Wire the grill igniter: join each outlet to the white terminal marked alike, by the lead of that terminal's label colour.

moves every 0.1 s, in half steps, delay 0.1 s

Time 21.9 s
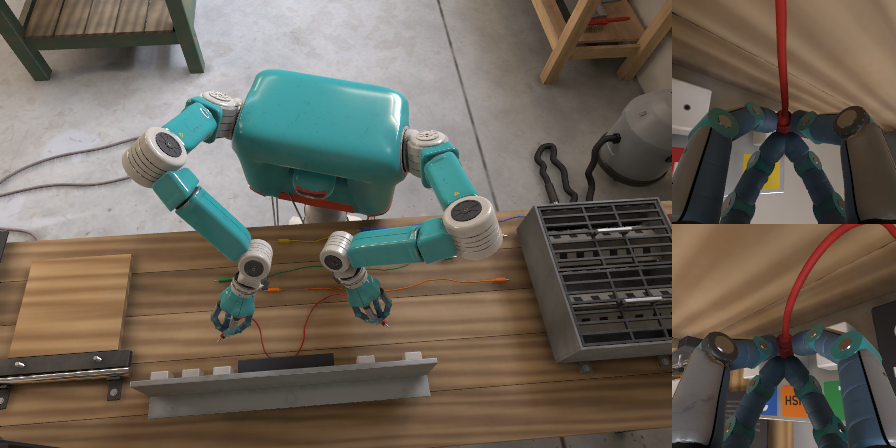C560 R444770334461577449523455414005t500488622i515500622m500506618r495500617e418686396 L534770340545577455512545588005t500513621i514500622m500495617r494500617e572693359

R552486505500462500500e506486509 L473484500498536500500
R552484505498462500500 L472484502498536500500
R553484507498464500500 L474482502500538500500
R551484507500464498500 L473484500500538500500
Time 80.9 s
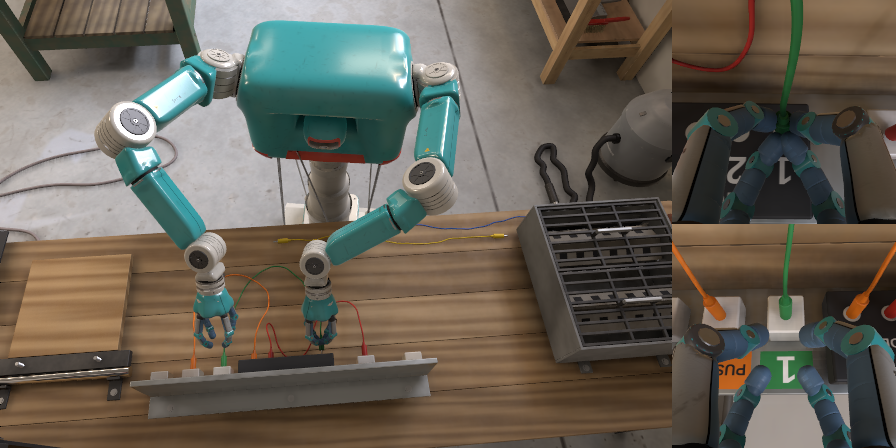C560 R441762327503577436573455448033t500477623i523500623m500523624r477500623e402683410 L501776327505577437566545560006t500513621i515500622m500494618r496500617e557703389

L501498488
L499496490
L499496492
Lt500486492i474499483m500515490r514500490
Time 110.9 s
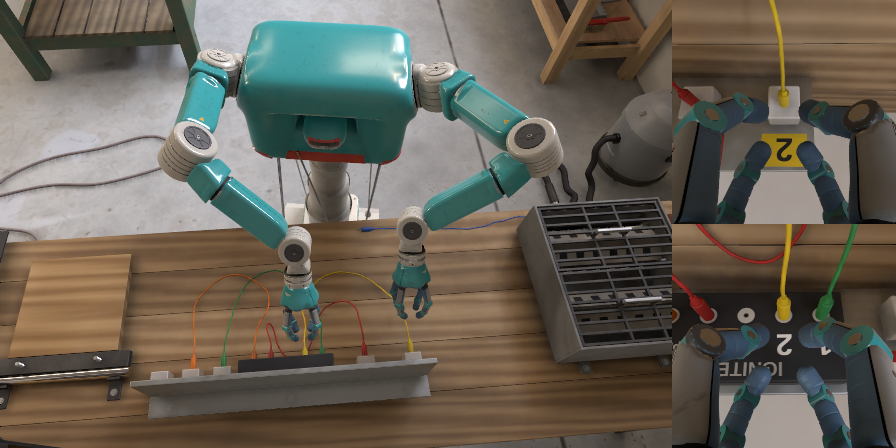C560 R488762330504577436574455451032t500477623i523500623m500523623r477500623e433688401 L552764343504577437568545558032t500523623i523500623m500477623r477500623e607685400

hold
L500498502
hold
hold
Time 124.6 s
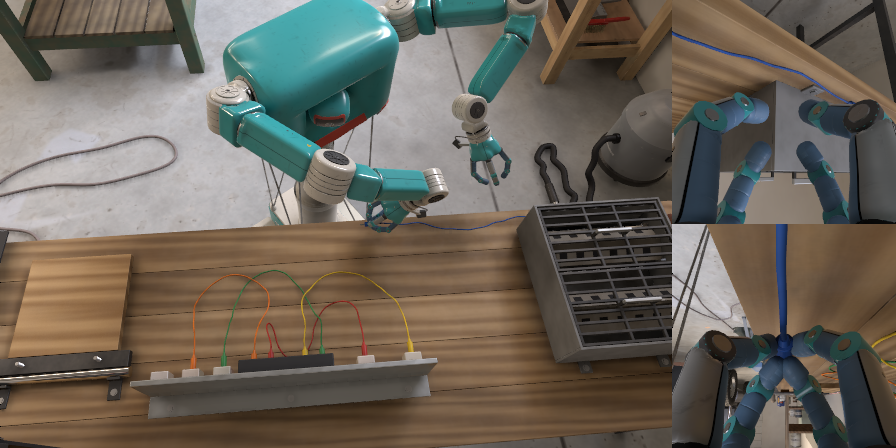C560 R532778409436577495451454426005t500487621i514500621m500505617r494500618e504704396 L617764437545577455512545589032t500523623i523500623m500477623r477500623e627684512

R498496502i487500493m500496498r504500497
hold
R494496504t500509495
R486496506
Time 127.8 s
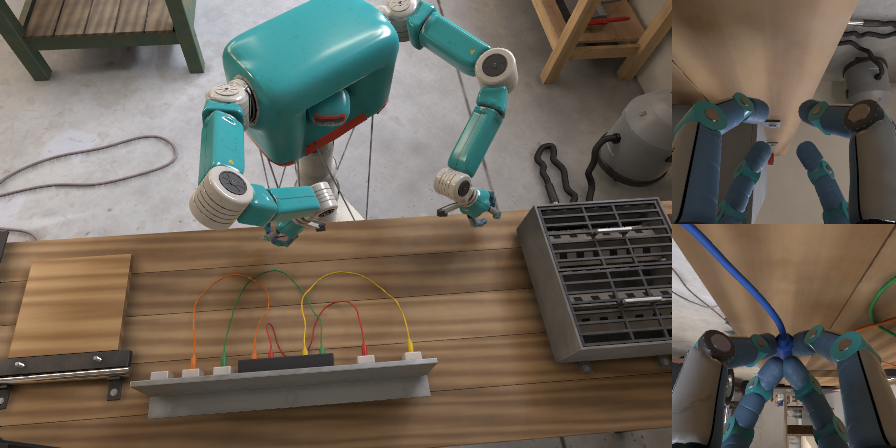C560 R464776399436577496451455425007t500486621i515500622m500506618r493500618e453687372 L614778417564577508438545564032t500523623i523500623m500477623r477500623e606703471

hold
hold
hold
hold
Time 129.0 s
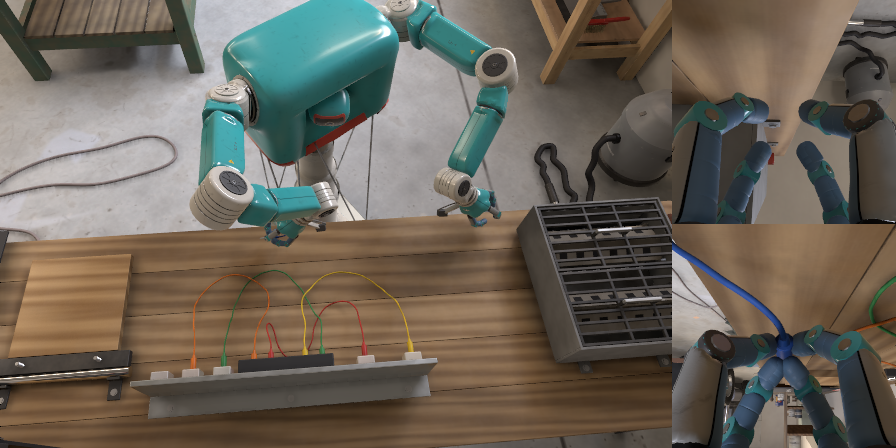C560 R464776399436577495451455426007t500486621i515500621m500506618r493500618e453687372 L614778417564577508438545564032t500523623i523500623m500477623r477500623e606703471

Ri486498493
Ri486498493
Ri486498493
Ri486498493
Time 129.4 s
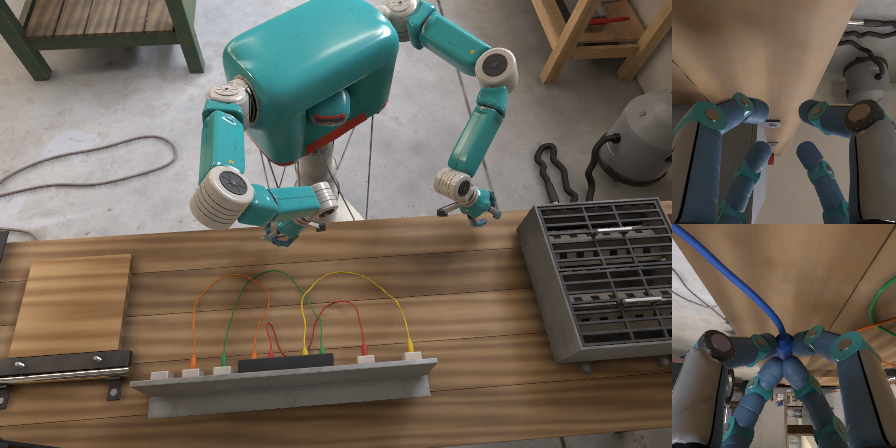C560 R464776399436577495451455426007t500486621i515500622m500506618r493500618e453687372 L614778417564577508438545564032t500523623i523500623m500477623r477500623e606703471

Ri486498492
Ri486498492
Ri486498492
Ri486498493
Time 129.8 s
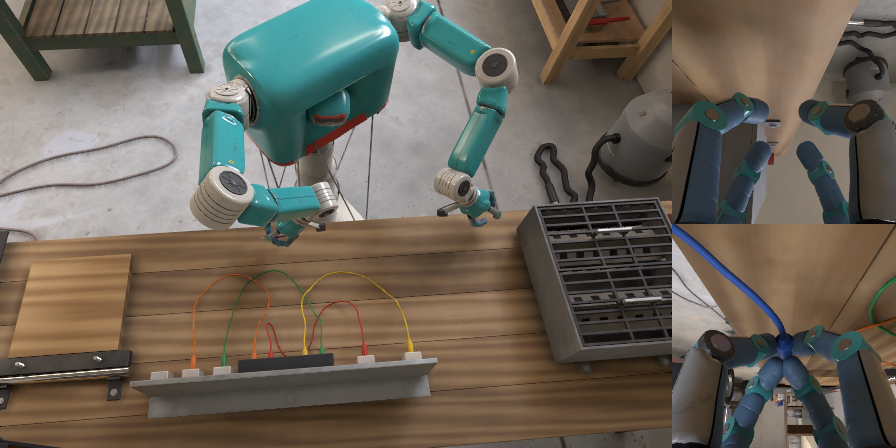C560 R464776399436577495451455426007t500486621i515500621m500506618r493500618e453687372 L614778417564577508438545564032t500523623i523500623m500477623r477500623e606703471

Ri486498493
Ri486498493
Ri486498493
Ri486498493
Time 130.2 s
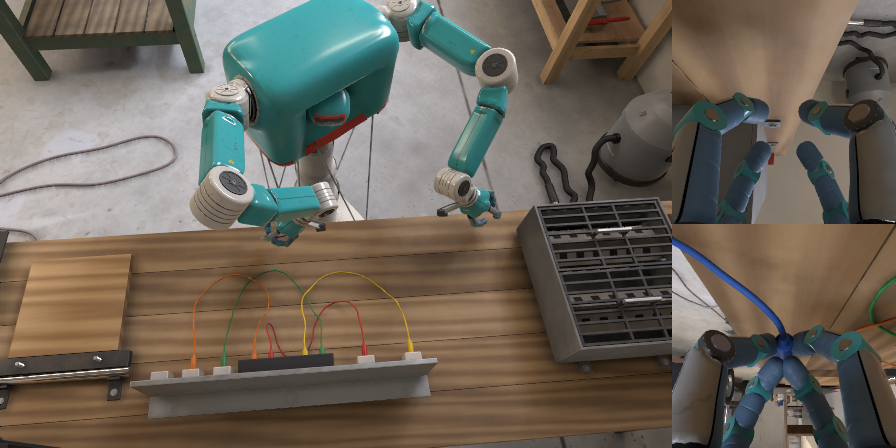C560 R464776399436577495451455426007t500486621i515500622m500506618r493500618e453687372 L614778417564577508438545564032t500523623i523500623m500477623r477500623e606703471

Ri486498493
Ri486498492
Ri486498492
Ri486498493
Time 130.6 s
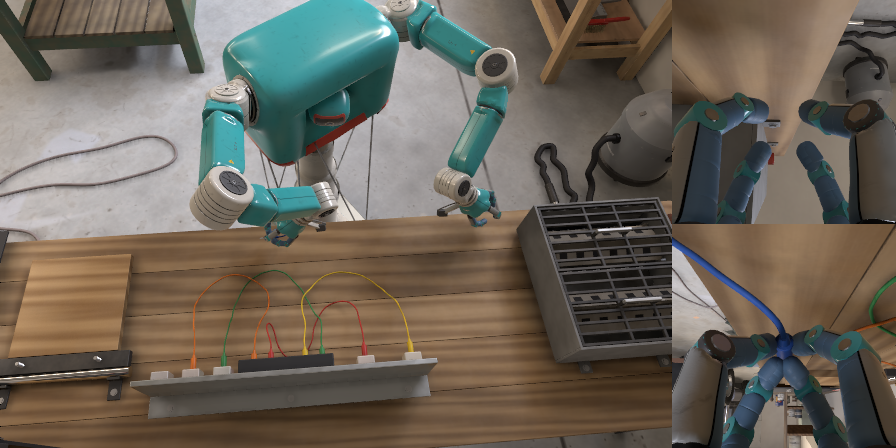C560 R464776399436577495451455426007t500486621i515500622m500506618r493500618e453687372 L614778417564577508438545564032t500523623i523500623m500477623r477500623e606703471

Ri486498493
Ri486498493
Ri486498493
Ri486498493
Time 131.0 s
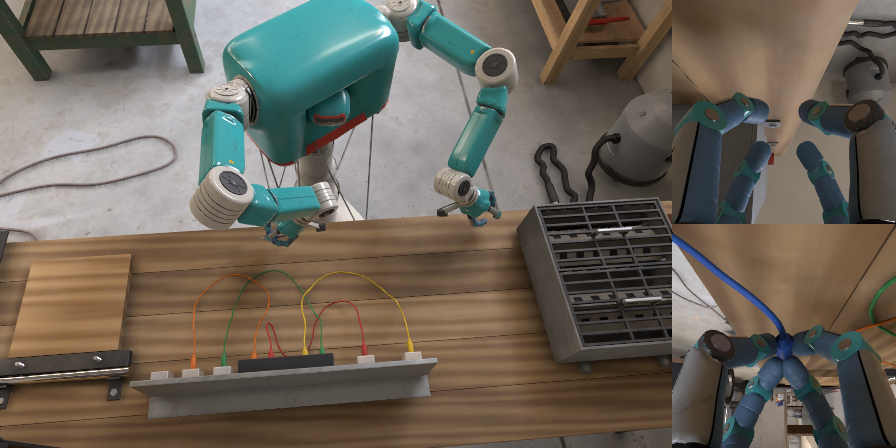C560 R464776399436577495451455426007t500486621i515500622m500506618r493500618e453687372 L614778417564577508438545564032t500523623i523500623m500477623r477500623e606703471

Ri486498493
Ri486498492
Ri486498492
Ri486498492
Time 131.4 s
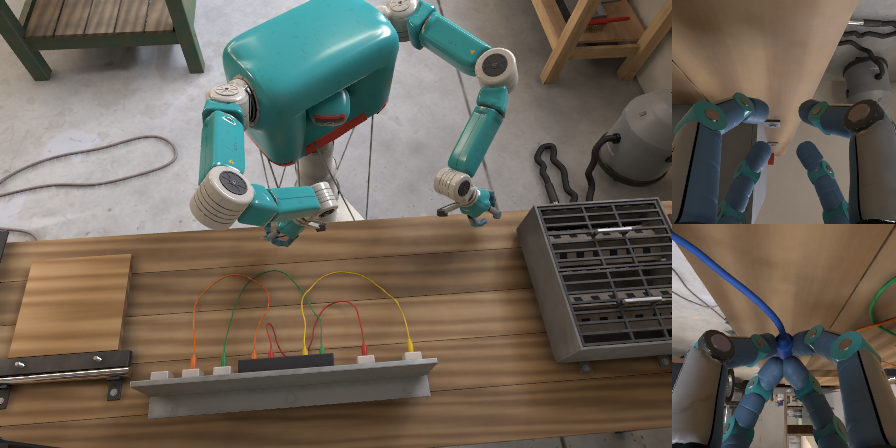C560 R464776399436577495451455426007t500486621i515500622m500506618r493500618e453687372 L614778417564577508438545564032t500523623i523500623m500477623r477500623e606703471

Ri486498493
Ri486498493
Ri486498493
Ri486498493
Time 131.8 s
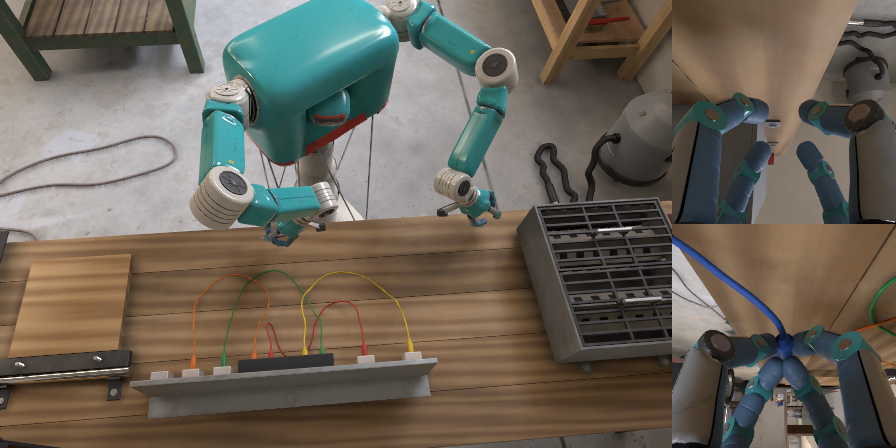C560 R464776399436577495451455426007t500486621i515500621m500506618r493500618e453687372 L614778417564577508438545564032t500523623i523500623m500477623r477500623e606703471

Ri486498493
Ri486498493
Ri486498492
Ri486498492
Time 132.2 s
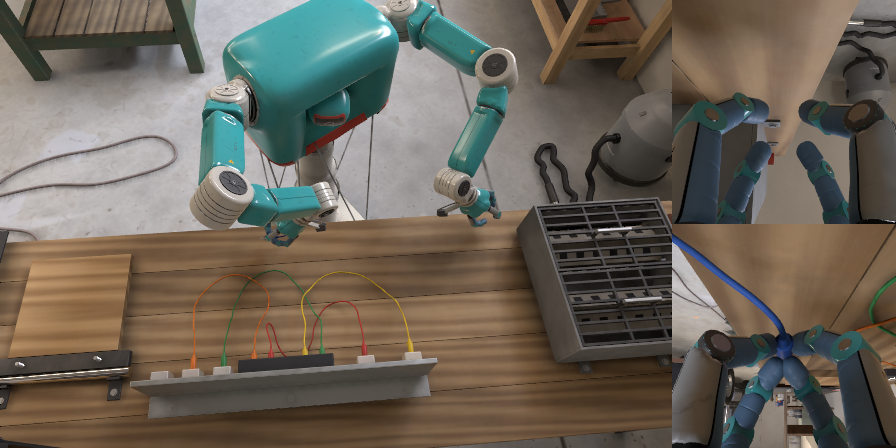C560 R464776399436577495451455426007t500486621i515500622m500506618r493500618e453687372 L614778417564577508438545564032t500523623i523500623m500477623r477500623e606703471

Ri486498493
Ri486498493
Ri486497493
Ri486497493
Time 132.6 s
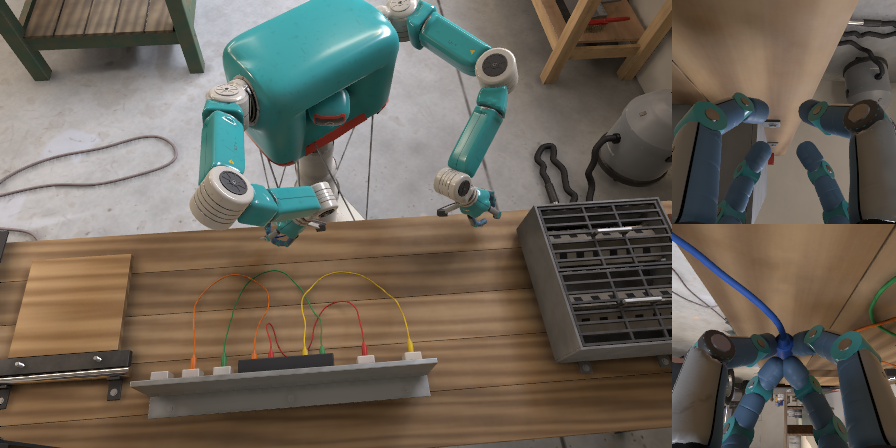C560 R464776399436577495451455426007t500486621i515500622m500506618r493500618e453687372 L614778417564577508438545564032t500523623i523500623m500477623r477500623e606703471

Ri486497493
Ri486497493
Ri486497492
Ri486497492
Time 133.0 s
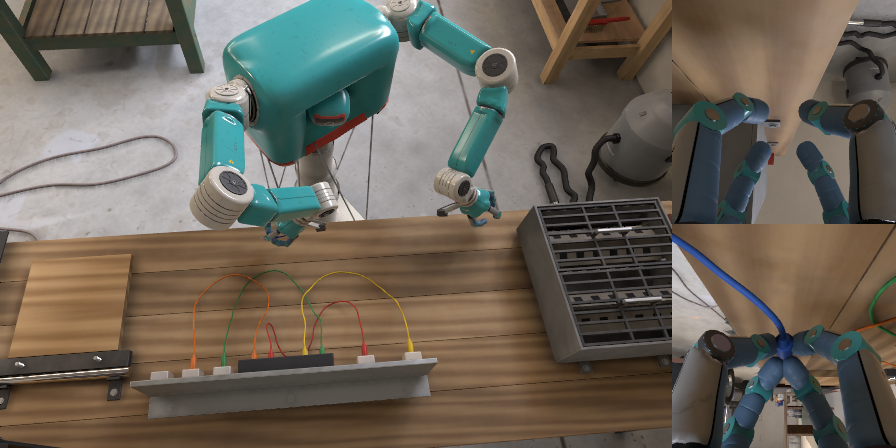C560 R464776399436577495451455426007t500486621i515500622m500506618r493500618e453687372 L614778417564577508438545564032t500523623i523500623m500477623r477500623e606703471

Ri486497493
Ri486497493
Ri486497493
Ri486497493
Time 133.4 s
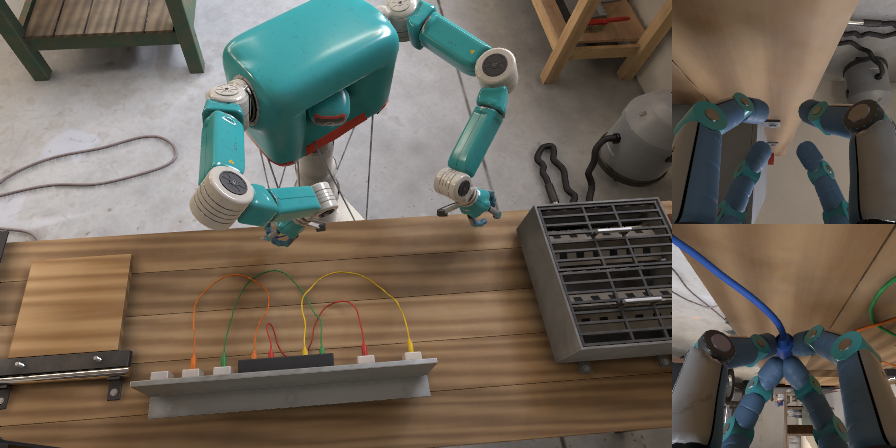C560 R464776399436577495451455426007t500486621i515500622m500506618r493500618e453687372 L614778417564577508438545564032t500523623i523500623m500477623r477500623e606703471

Ri486497493
Ri486497493
Ri486497492
Ri486497492
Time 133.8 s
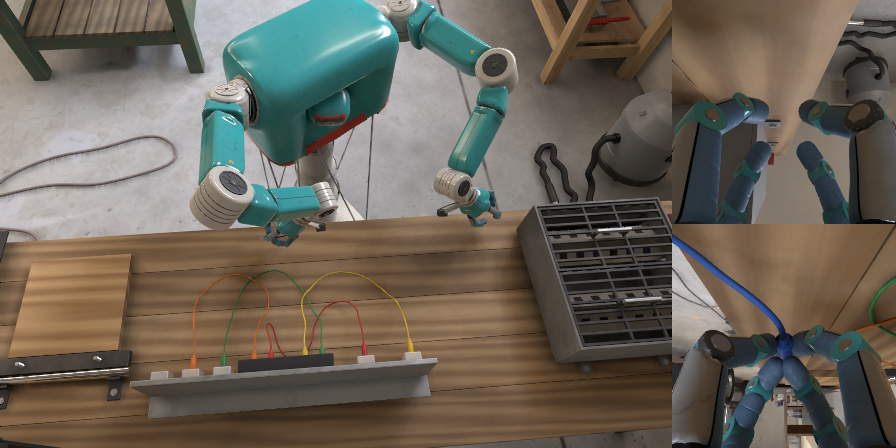C560 R464776399436577495451455426007t500486621i515500622m500506618r493500618e453687372 L614778417564577508438545564032t500523623i523500623m500477623r477500623e606703471

Ri486497492
Ri486497493
Ri486497493
Ri486497493
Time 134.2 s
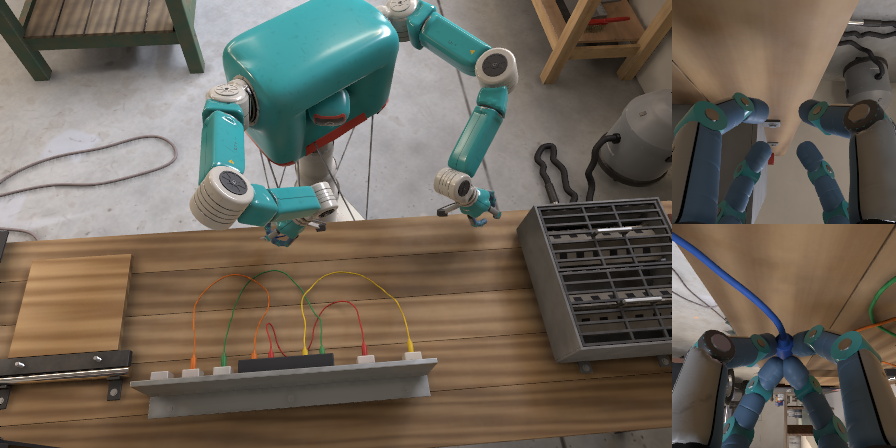C560 R464776399436577495451455426007t500486621i515500621m500506618r493500618e453687372 L614778417564577508438545564032t500523623i523500623m500477623r477500623e606703471

Rt499509495i486497493
Rt499509495i486497493
Rt499509495i486497493
Ri486497493
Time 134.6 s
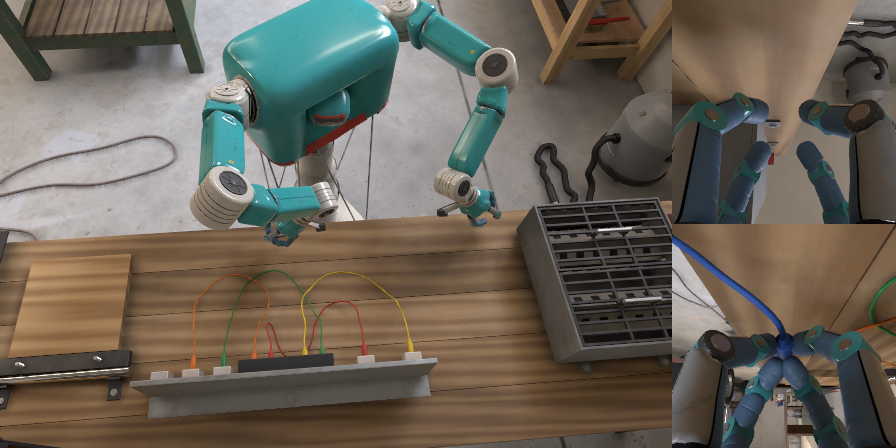C560 R464776399436577495451455426007t500486621i515500622m500506618r493500618e453687372 L614778417564577508438545564032t500523623i523500623m500477623r477500623e606703471

Ri486497493
Rt499509495i486497492
Rt499509495i486497492
Ri486497493
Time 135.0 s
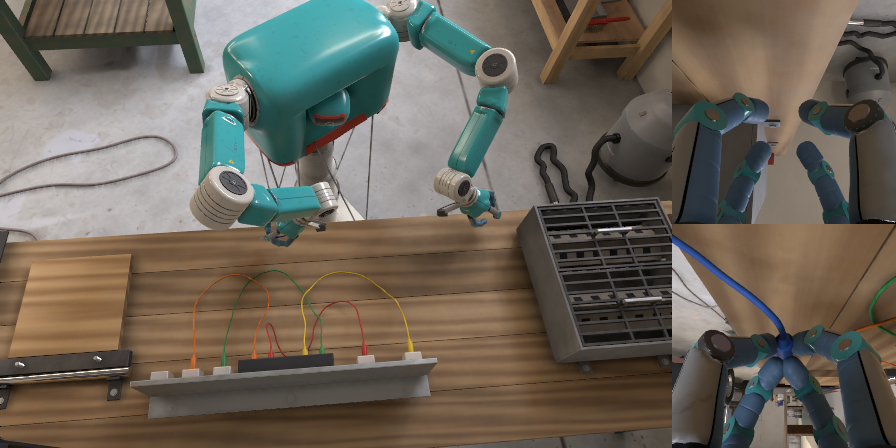C560 R464776399436577495451455426007t500486621i515500622m500506618r493500618e453687372 L614778417564577508438545564032t500523623i523500623m500477623r477500623e606703471

Rt499509495i486497493
Rt499509495i486497493
Rt499509495i486497493
Rt499509495i486497493
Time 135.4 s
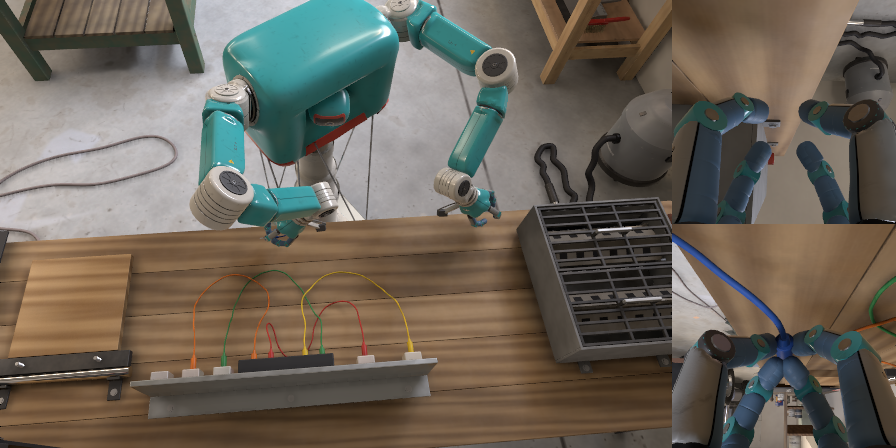C560 R464776399436577495451455426007t500486621i515500622m500506618r493500618e453687372 L614778417564577508438545564032t500523623i523500623m500477623r477500623e606703471

Rt499509495i486497493
Ri486497493
Rt499509495i486497492
Rt499509495i486497492
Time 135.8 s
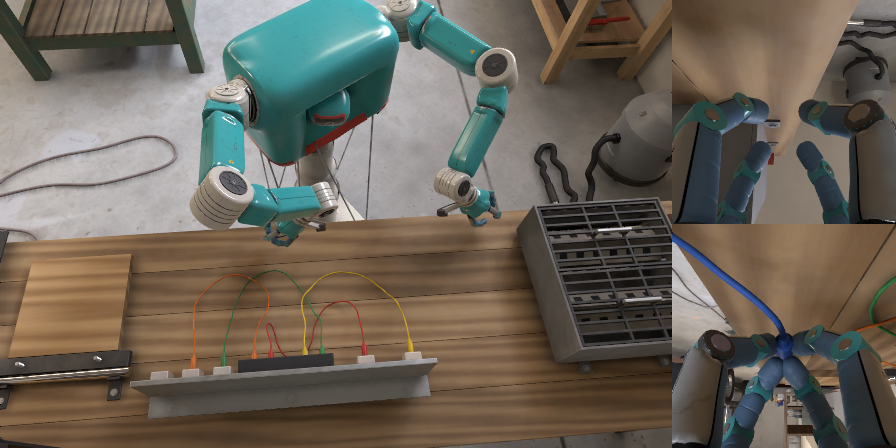C560 R464776399436577495451455426007t500486621i515500622m500506618r493500618e453687372 L614778417564577508438545564032t500523623i523500623m500477623r477500623e606703471

Ri486497493
Rt499509495i486497493
Rt499509495i486496493
Rt499509495i486496493
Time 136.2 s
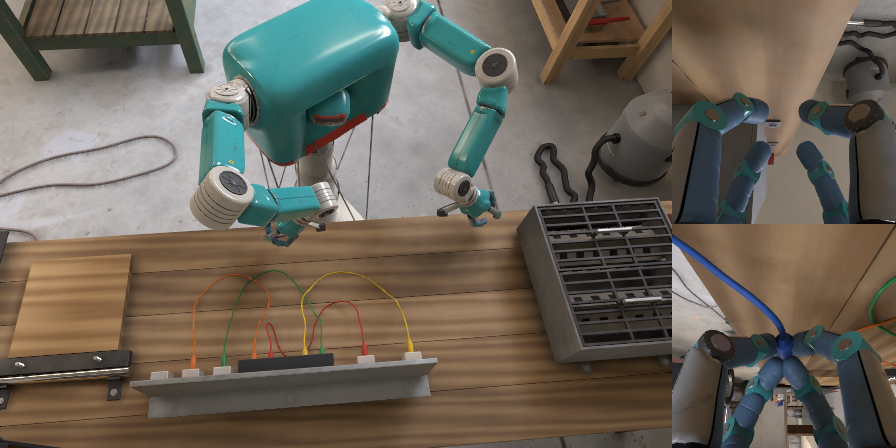C560 R464776399436577495451455426007t500486621i515500621m500506618r493500618e453687372 L614778417564577508438545564032t500523623i523500623m500477623r477500623e606703471

Rt499509495i486496493
Rt499509495i486496493
Rt499509495i486496492
Rt499509495i486496492
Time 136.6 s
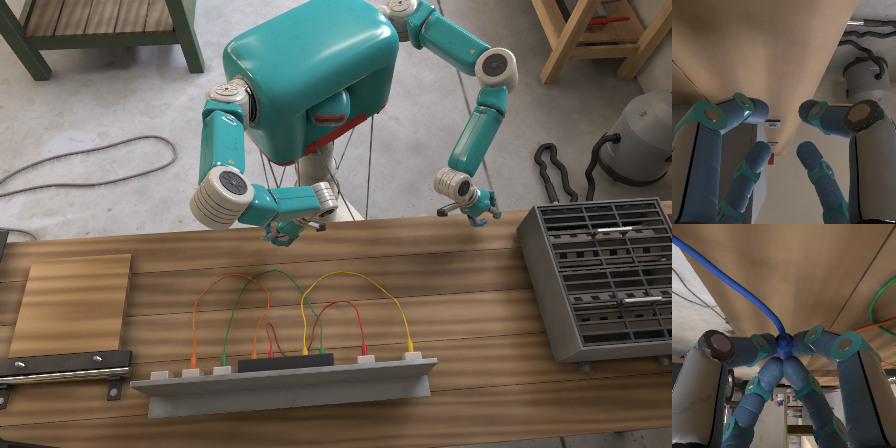C560 R464776399436577495451455426007t500486621i515500622m500506618r493500618e453687372 L614778417564577508438545564032t500523623i523500623m500477623r477500623e606703471

Ri486496493
Rt499509495i486496493
Rt499509495i486496493
Rt499509495i486496493
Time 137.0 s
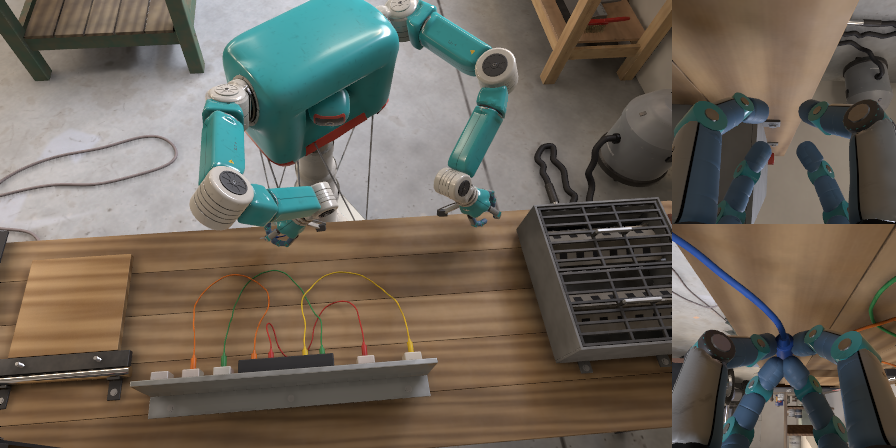C560 R464776399436577495451455426007t500486621i515500621m500506618r493500618e453687372 L614778417564577508438545564032t500523623i523500623m500477623r477500623e606703471

Rt499509495i486496493
Rt499509495i486496493
Rt499509495i486496492
Rt499509495i486496492
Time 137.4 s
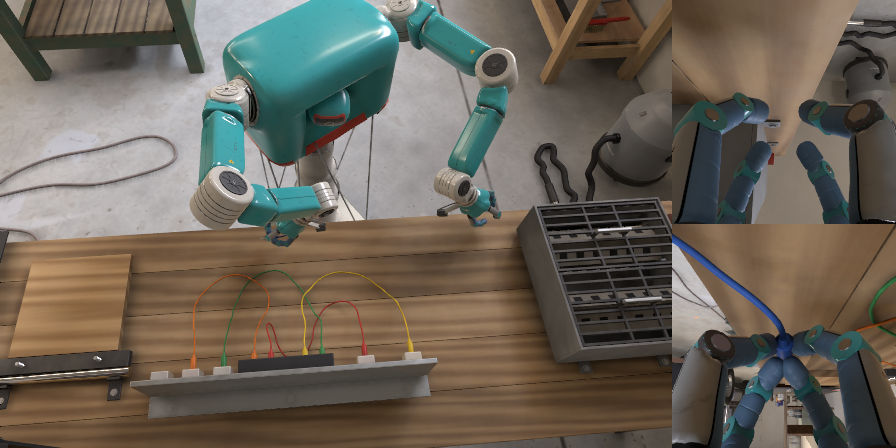C560 R464776399436577495451455426007t500486621i515500622m500506618r493500618e453687372 L614778417564577508438545564032t500523623i523500623m500477623r477500623e606703471

Rt499509495i486496492
Rt499509495i486496493
Rt499509495i487496493
Rt499509495i487496493
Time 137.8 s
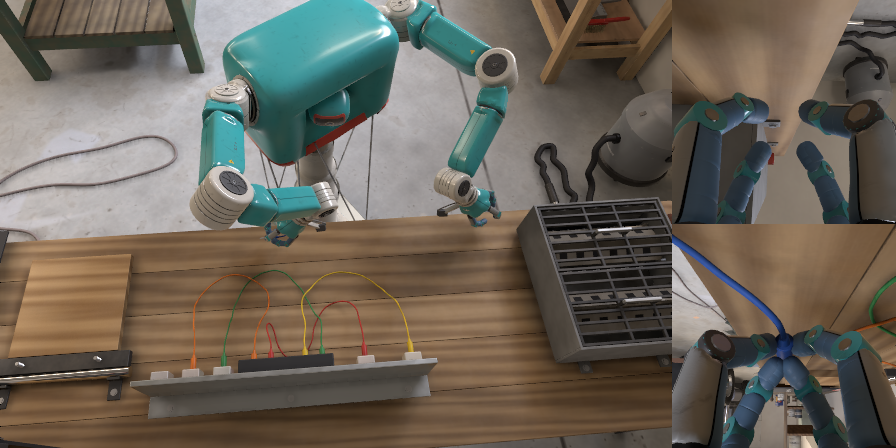C560 R464776399436577495451455426007t500486621i515500621m500506618r493500618e453687372 L614778417564577508438545564032t500523623i523500623m500477623r477500623e606703471

Rt499509495i487496493
Rt499509495i487496493
Rt499509495i487496493
Rt499509495i487496493
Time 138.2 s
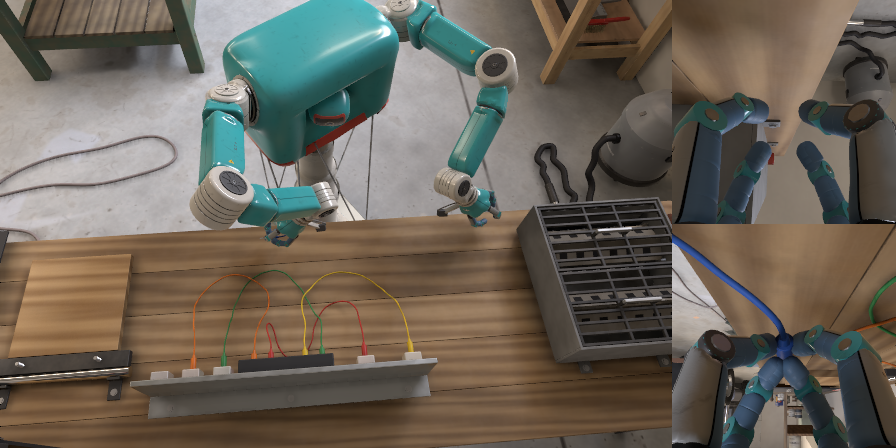C560 R464776399436577495451455426007t500486621i515500621m500506618r493500618e453687372 L614778417564577508438545564032t500523623i523500623m500477623r477500623e606703471

Rt499509495i487496493
Rt499509495i487496493
Rt499509495i487496493
Rt499509495i487496493
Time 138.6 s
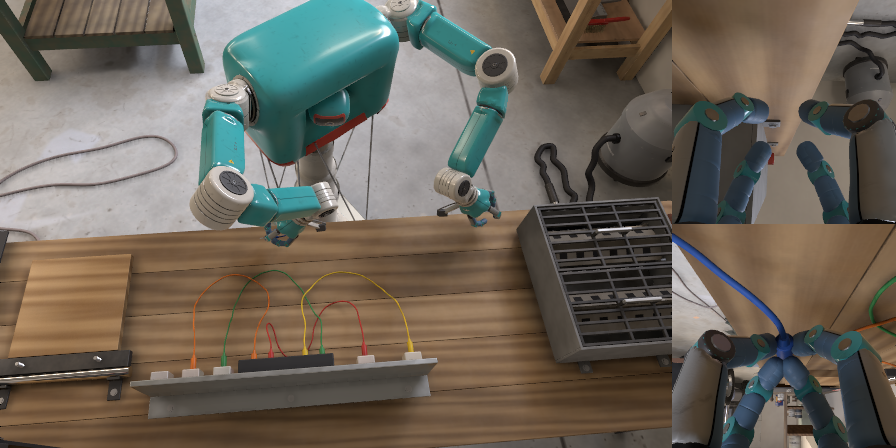C560 R464776399436577495451455426007t500486621i515500621m500506618r493500618e453687372 L614778417564577508438545564032t500523623i523500623m500477623r477500623e606703471

Rt499509495i487496493
Rt499509495i487496493
Rt499509495i487496493
Rt499509495i487496493
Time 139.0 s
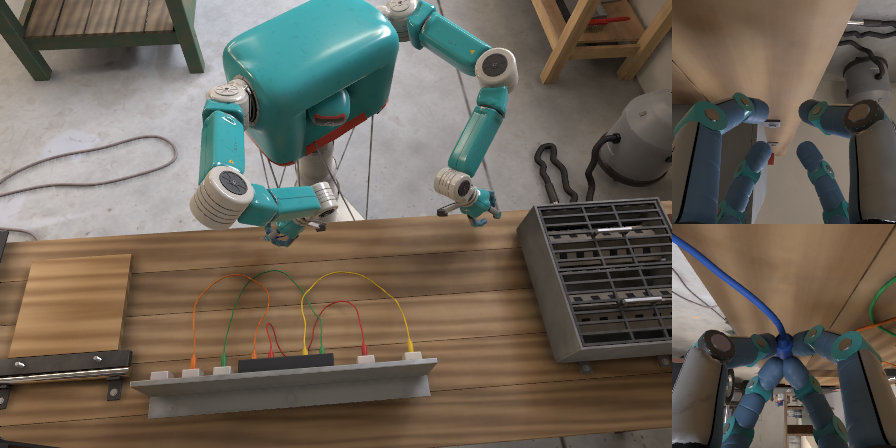C560 R464776399436577495451455426007t500486621i515500621m500506618r493500618e453687372 L614778417564577508438545564032t500523623i523500623m500477623r477500623e606703471

Rt499509495i487496493
Rt499509495i487496493
Rt499509495i487496493
Rt499509495i487496493
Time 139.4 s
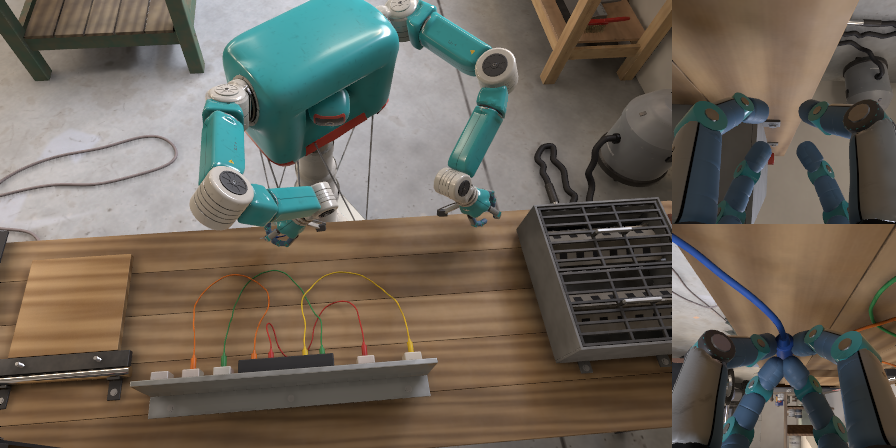C560 R464776399436577495451455426007t500486621i515500621m500506618r493500618e453687372 L614778417564577508438545564032t500523623i523500623m500477623r477500623e606703471

Rt499509495i487496493
Rt499509495i487496493
Rt499509495i487496493
Rt499509495i487496493
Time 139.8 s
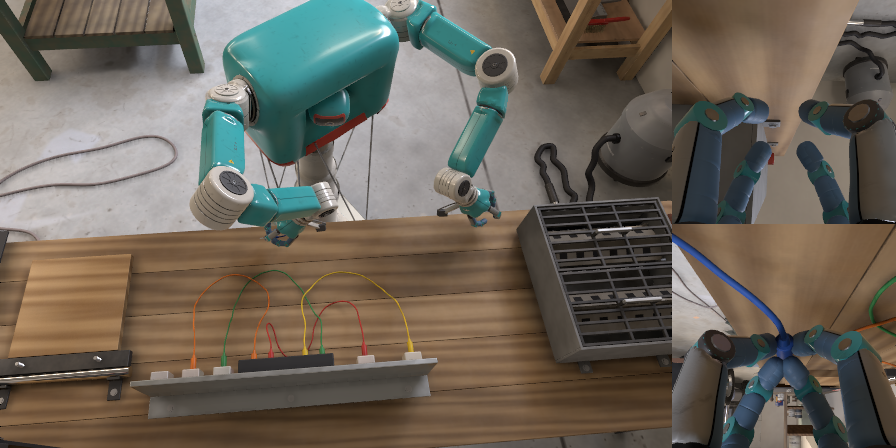C560 R464776399436577495451455426007t500486621i515500621m500506618r493500618e453687372 L614778417564577508438545564032t500523623i523500623m500477623r477500623e606703471

Rt499509495i487496493
Rt499509495i487496493
Rt499509495i487496493
Rt499509495i487496493
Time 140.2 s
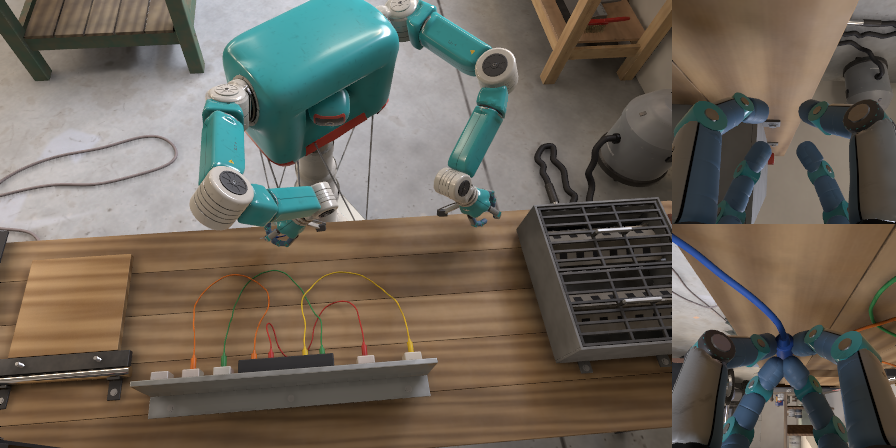C560 R464776399436577495451455426007t500486621i515500621m500506618r493500618e453687372 L614778417564577508438545564032t500523623i523500623m500477623r477500623e606703471

Rt499509495i487496493
Rt499510495i487496493
Rt499510495i487496493
Rt499510495i487496493
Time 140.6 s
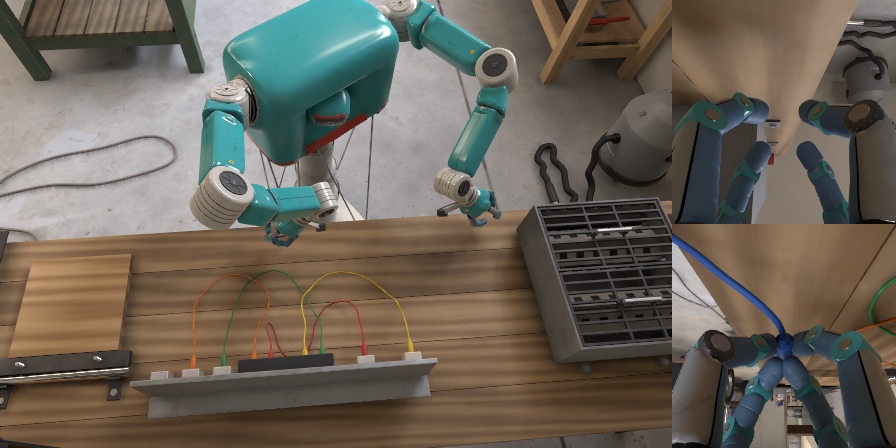C560 R464776399436577495451455426007t500486621i515500621m500506618r493500618e453687372 L614778417564577508438545564032t500523623i523500623m500477623r477500623e606703471

Rt499509495i487496493
Rt499509495i487496493
Rt499509495i487496493
Rt499509495i487496493
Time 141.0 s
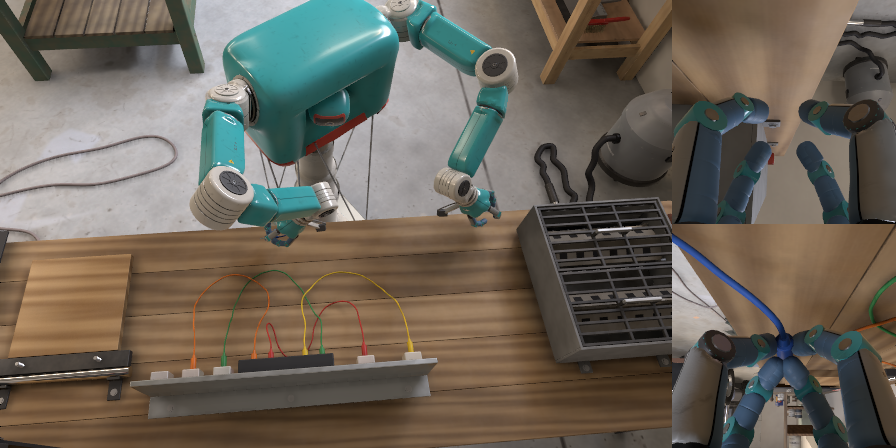C560 R464776399436577495451455426007t500486622i515500621m500506618r493500618e453687372 L614778417564577508438545564032t500523623i523500623m500477623r477500623e606703471

Rt499510495i487496493
Rt499510495i487496493
Rt499509495i487496493
Rt499509495i487496493 E505500
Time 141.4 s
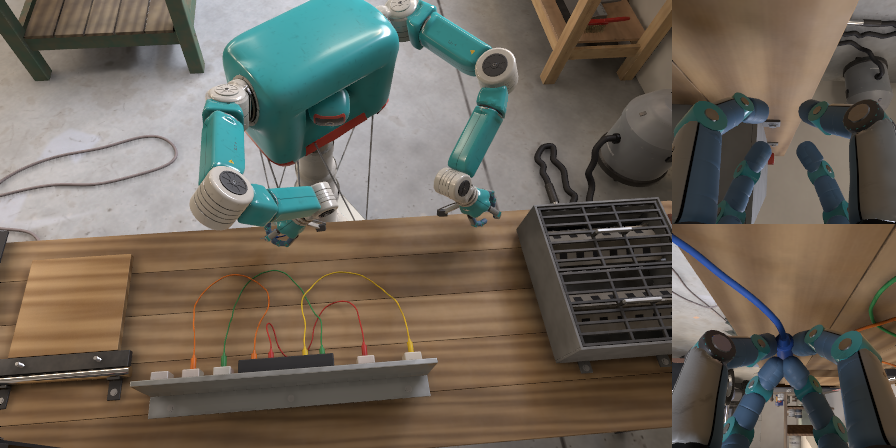C560 R464776399436577495451455426006t500486622i515500621m500506618r493500618e453687372 L614778417564577508438545564032t500523623i523500623m500477623r477500623e606703471

Rt499509495i487496493 E526500
Rt499510495i487496493 E554500
Rt499510495i487496493 E575500
Rt499510495i487496493 E577500
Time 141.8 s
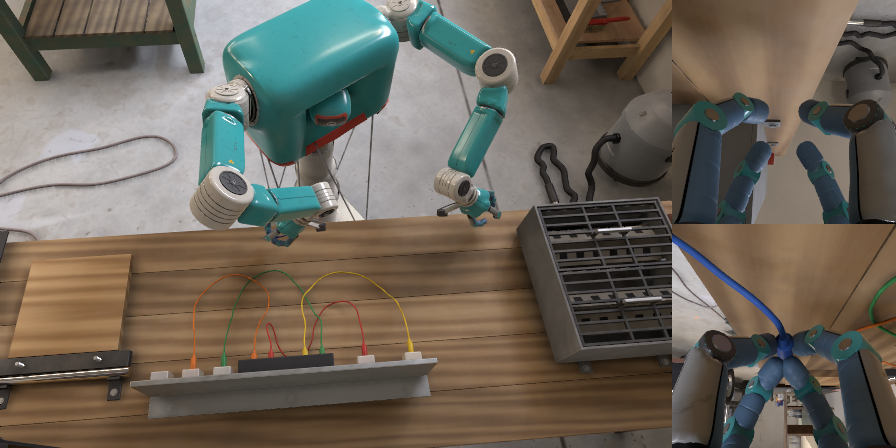C560 R464776399436577495451455426006t500486622i515500621m500506618r493500618e453687372 L614778417564577508438545564032t500523623i523500623m500477623r477500623e606703471

Rt499509495i487496493 E556500
Rt499509494i487496493
Rt499510494i487496493
Rm500496497
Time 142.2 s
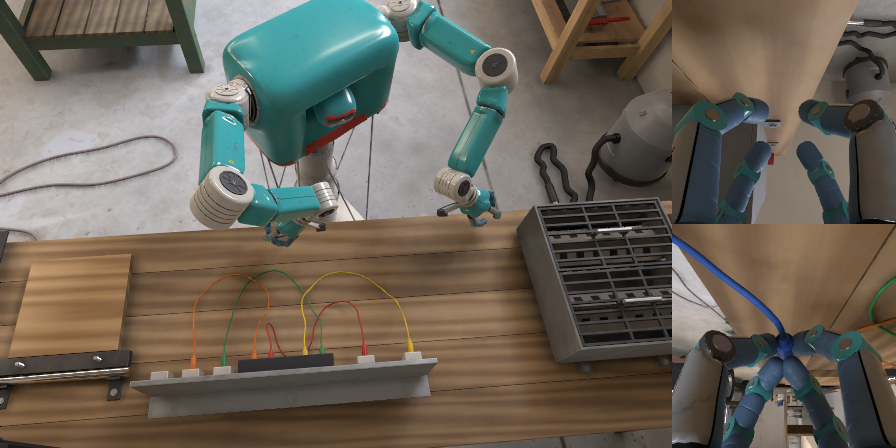C560 R464776399436577495451455426006t500486622i515500621m500506618r493500618e453687372 L614778417564577508438545564032t500523623i523500623m500477623r477500623e606703471

Rt500509495r504500497
hold
hold
Rm500497497
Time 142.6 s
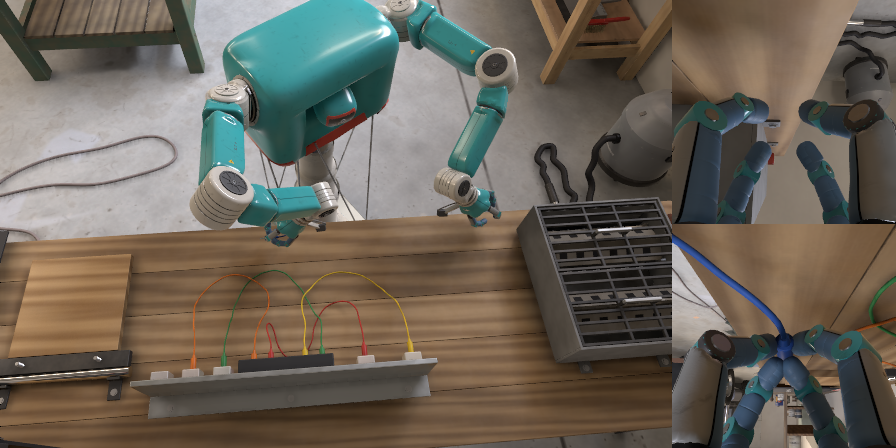C560 R464776399436577495451455426007t500486621i515500621m500506617r493500618e453687372 L614778417564577508438545564032t500523623i523500623m500477623r477500623e606703471

Rm500496497
R499496502 L499496502
R504486502499496502500m500496498 L500494504498504499500
R511474505498490504500 L503492508498508499500
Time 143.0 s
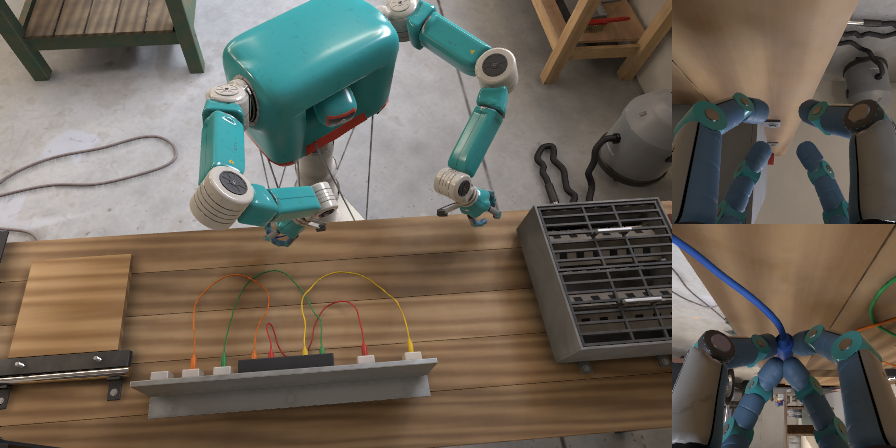C560 R464776399436577495451455426007t500486621i515500621m500506617r493500617e453687372 L614778417564577508438545564032t500523623i523500623m500477623r477500623e606703471

R522456509498484506500t499509495i487496493m500495498r505500497 L508490512500516500500
R532438511498478506500t499509495i487496493 L511488515500524500500
R542420513499470508500t499509495i487496493e544448529 L514486519500530500500
R545410517497466512500t499509495i487496493e551440539 L516484524501534498500
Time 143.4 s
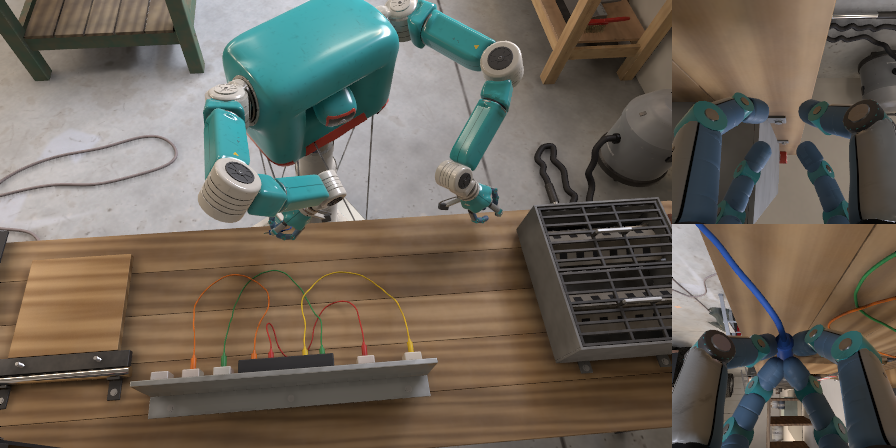C560 R469768399435574487461452421007t500486621i515500621m500506617r493500617e458682375 L616777419564577500446545571032t500523623i523500623m500477623r477500623e610700475

R547408517495464511500t499509495i487496493 L520482526501538498500
R548410516495464511500t499510494i485495491m500494496r507500496 L520482526500538500500
R546414515494466510500t499513493i481495489m500490494r510500494 L517480522500536500500
R544418514494464508500t499515491i477496486m500487491r514500491e534432564 L518482525500536500500
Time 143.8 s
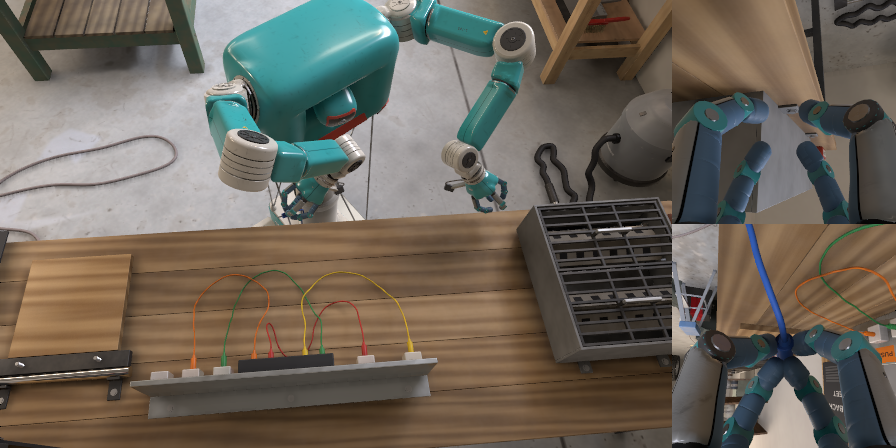C560 R480748402435568467488448416006t500486621i515500621m500506617r493500617e468669384 L620774424562577482467545583032t500523623i523500623m500477623r477500623e618694486

R543420516494464508500t499517489i475496483m500484488r517500488e532414585 L520484526500538500500
R543422516492464510500t499520487i472496480m500482486r519500486e524420588 L520482526501538498500
R544424514491464507500t499519487i473496481m500483487r518500486e513432583 L519482523501536498500
R542424513492464508500t499515491i479495487m500489493r512500492e502438583 L519482523500536500500
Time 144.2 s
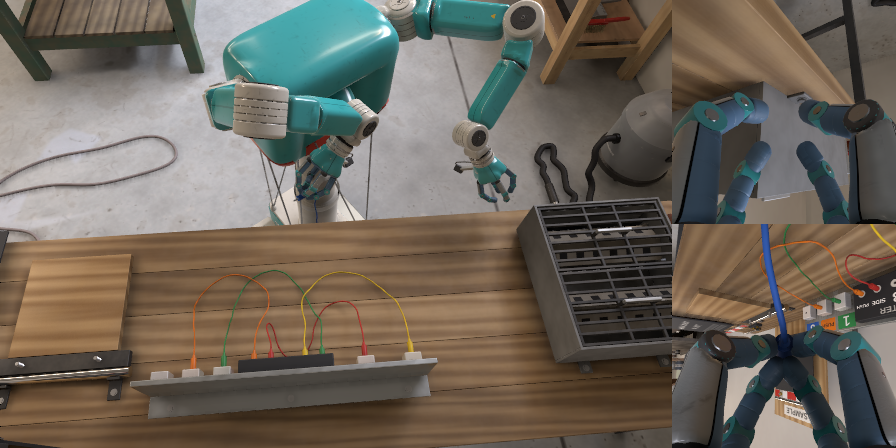C560 R490731405442562447514444419005t500487621i514500621m500505616r494500617e474653400 L624771429554577466492545589032t500523623i523500623m500477623r477500623e624690499

R542422513492464508500t499514491i479495487e492450570 L520482524500538500500
R542422513491464507500t499514492i479495487e488466549 L520482526500538500500
R543422511491464507500t499515491i478495486e485474535 L519482523501536498500
R541422511490464504500t499515491i478495486e483476530 L519484521501536498500
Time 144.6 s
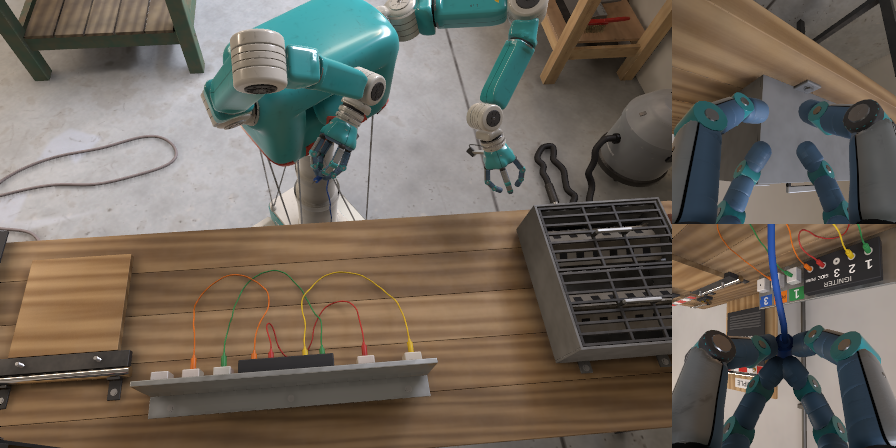C560 R500714407455555429538440429005t500487621i514500621m500505617r494500617e473642415 L628767433542577452517546587032t500523623i523500623m500477623r477500623e628686514

R541422511488464504500t499515491i479495486e478478526 L519486521500534500500
R541422511488464502500t499515491i479495486e478482521 L516486520500528500500
R541422511488464502500t499515491i479495486e475484518 L511488515500520500500
R540424508488464502500t499515491i479495486e474486515 L505492509500512500500
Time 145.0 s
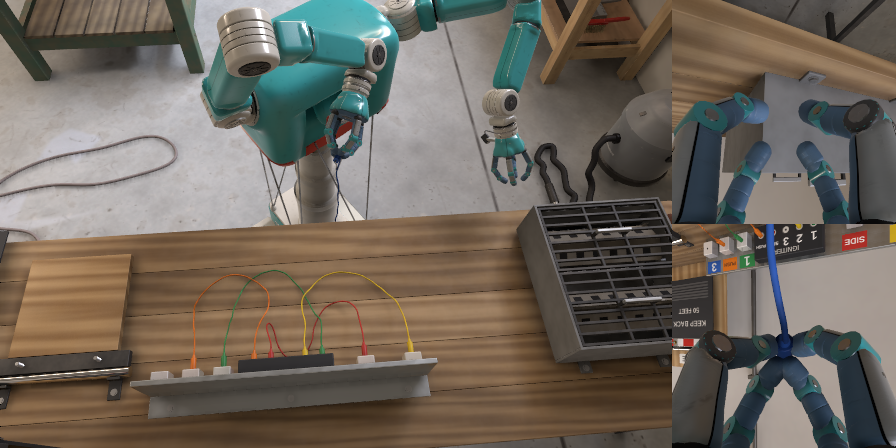C560 R510697409475548416557437447005t500487621i514500621m500505617r494500617e469638420 L631765437529576443538546580032t500523623i523500623m500477623r477500623e629684526

R542424509488464502500t499515491i479495486e476488512 L502496505500506500500
R544422510488464502500t499515491i479495486e475488509 L502496501
R542422509488464502500t499515491i479495486e474490504
R543422507487464499500t499515491i479495487e473494502
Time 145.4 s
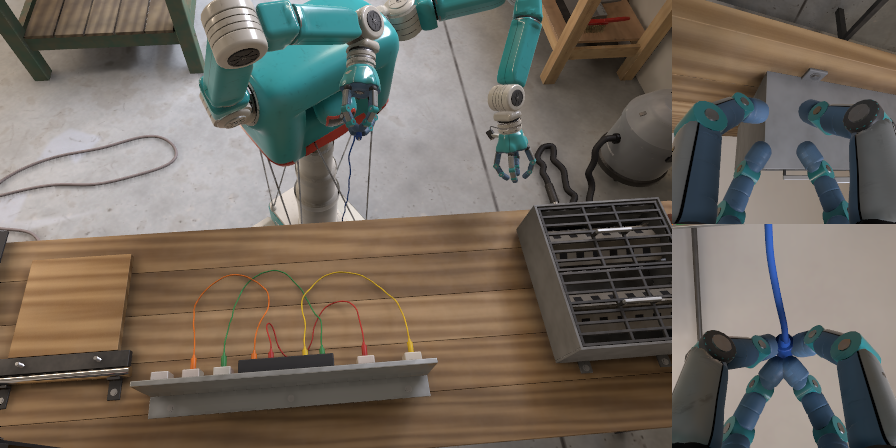C560 R520681410498540408569435470005t500487621i514500621m500505617r494500617e463635423 L632764438526576441543546578032t500523623i523500623m500477623r477500623e628683529

R545422506488464497500t499515491i479495487e473496497
R545422506489464495500t499515491i479495487e478500486
R545422506489464495500t499515491i479495487e481504479
R544422503489464495500t499515491i479495487e482504482
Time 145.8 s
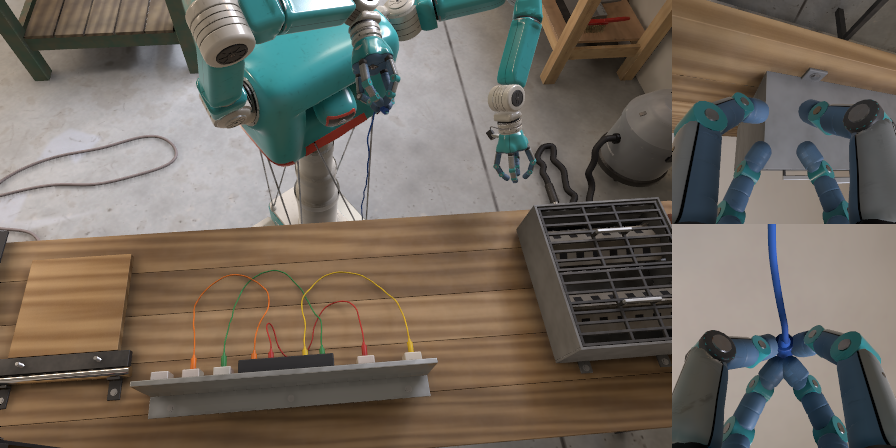C560 R530664412524532408573432495005t500487621i514500621m500505617r494500617e458634422 L632764438526576441543546578032t500523623i523500623m500477623r477500623e628683529

R547422502489464495500t499515491i479495487e480504485
R546422504490464494500t499515491i479495487e483504484
R546422504490464494500t500515491i476500484m500487491r514500490e488504482
R546422504490464494500t500515491i477500483m500482488r519500487e491506481
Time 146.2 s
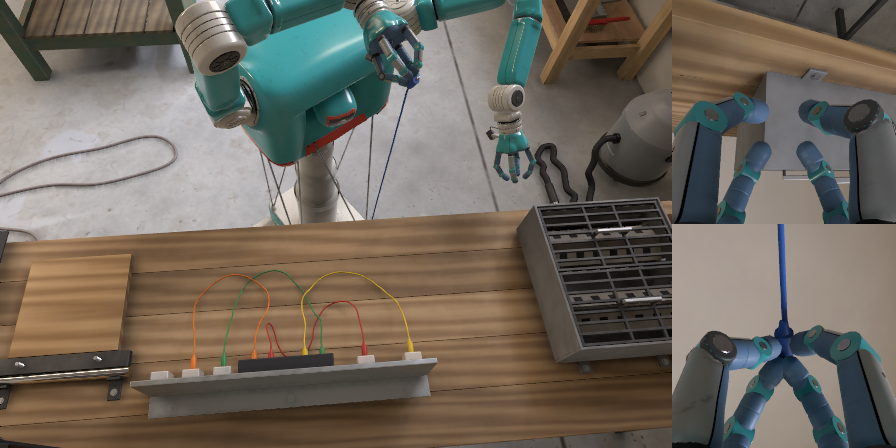C560 R541648412548524416569430520000t500491619i510500619m500505617r494500617e454635419 L632764438526576441543546578032t500523623i523500623m500477623r477500623e628683529

R553432498490466494500t500515490i477500482m500479484r522500483e503510482
R564440492490468494500t500492505i508500505m500509506r492500506 L499498502
R575454486492472494500t500499501i497500500m500499501r502500500
R585466479493476495500t500493504i507500505m500509506r492500505
